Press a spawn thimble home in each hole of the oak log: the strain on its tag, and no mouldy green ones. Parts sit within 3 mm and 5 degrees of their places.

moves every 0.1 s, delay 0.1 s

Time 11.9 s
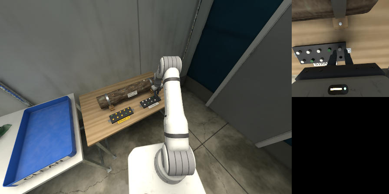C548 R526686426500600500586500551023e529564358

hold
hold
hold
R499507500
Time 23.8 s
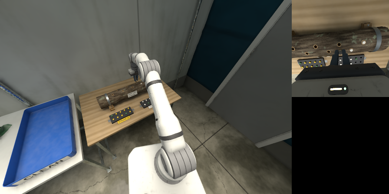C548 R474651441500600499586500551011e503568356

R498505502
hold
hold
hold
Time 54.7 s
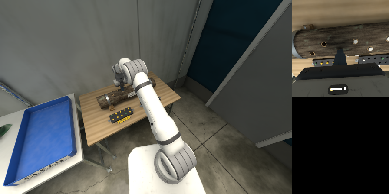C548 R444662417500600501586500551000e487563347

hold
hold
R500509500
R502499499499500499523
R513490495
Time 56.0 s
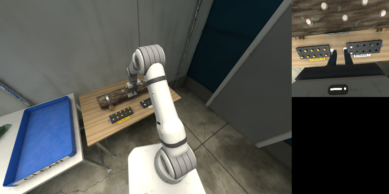C548 R476661405500600500586500551023e503544338

R539525485
R535531487
R530535488
R521534492
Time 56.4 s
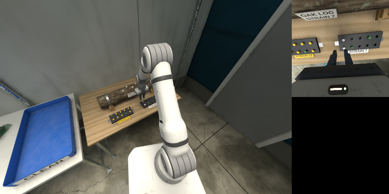C548 R494674398500600500586500551023e511545341

R513531495
R506524497
R503516498
R501509499
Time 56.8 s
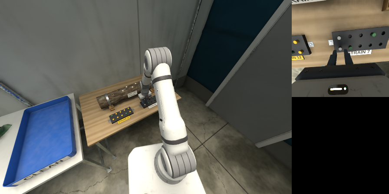C548 R497685396500600500586500551023e511550346

R500505500
hold
hold
hold
R500508500
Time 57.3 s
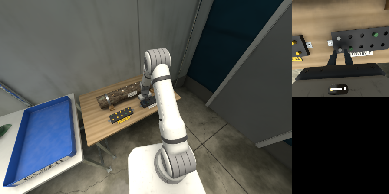C548 R497686397500600500586500551023e511551347

R499516500
R499514500500499500500
R499506500500499500486
R500502500
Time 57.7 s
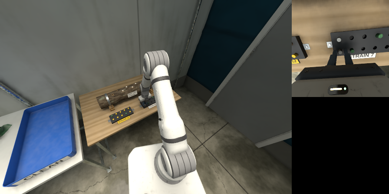C548 R497691396500600500586500552023e510554349

hold
R500500500500501500500
hold
hold
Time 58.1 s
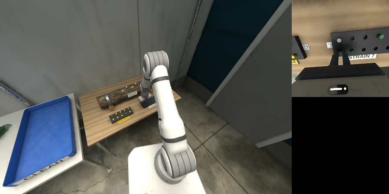C548 R497692397500600500586500552012e510554349

R500499500
R500495500500500500497
R500489500
R499478500
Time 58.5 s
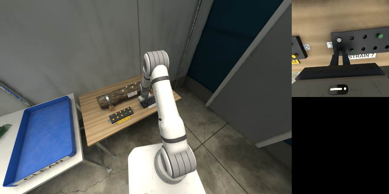C548 R497690397500600500586500551011e510554349

R497468501
R489459503
R480455505
R471457508
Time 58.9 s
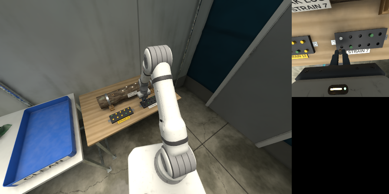C548 R494676398500600500586500551011e511546343

R464462510
R458467512
R455472513
R453478514
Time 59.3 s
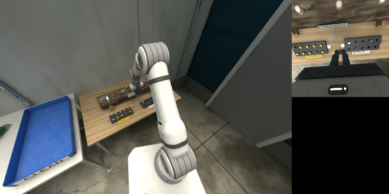C548 R478660402500600500586500551011e506542336

R452482514
R450485515
R449487515
R449491515
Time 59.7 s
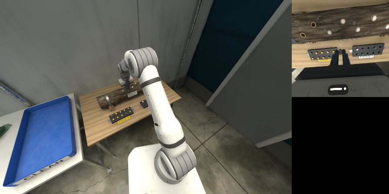C548 R456652408501600500586500551011e497547337

R450495514
R455499513
R463502511
R475505508
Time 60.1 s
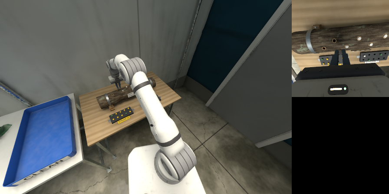C548 R436650414501600500586500551011e486558341

R484506505
R492505503
R497504502
R500502502
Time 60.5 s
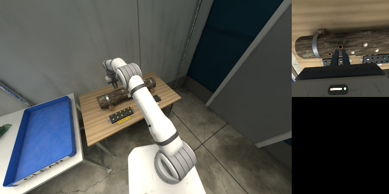C548 R430653416500600500586500551011e481567344

hold
hold
hold
R500507500
R500513500
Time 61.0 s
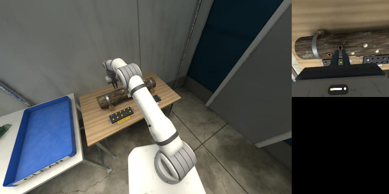C548 R430653416500600500586500551011e481567344

R500515500
R500513500
R500511500
R500509500
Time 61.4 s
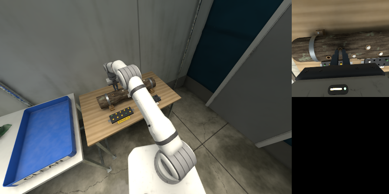C548 R430659417500600500586500551011e480569345

R500507500
R500504500500500500509
hold
hold
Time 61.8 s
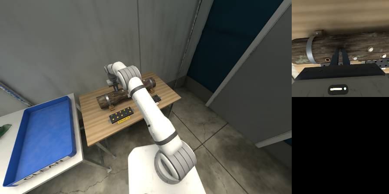C548 R430662417500600500586500551011e480571346

hold
hold
hold
hold
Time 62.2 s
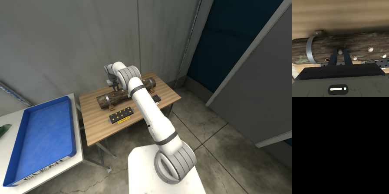C548 R430662417500600500586500551020e480571346

R500494500
R500488500500500500480
R501490500
hold
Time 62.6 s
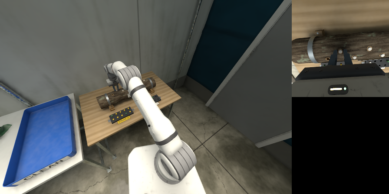C548 R430660417500600500586500551020e480570345

hold
hold
hold
R500501499
